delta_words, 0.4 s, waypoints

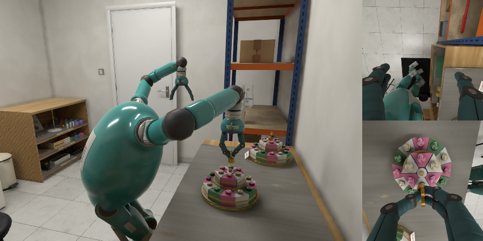R 198 360 874, 0 100 1, -97 0 23, 0, tips 0 -9 144, 12 8 146, -12 8 146. L 3 247 1573, 0 100 1, 96 0 -29, 126, tips 0 75 145, 12 -74 147, -12 -74 147. Base. Camera 541, 0 25 97, 100 1 0

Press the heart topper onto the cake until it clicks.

R left 8 down 2 near 34 cw 1t500527482i500478488m500478487 L right 1 up 1 B500500500
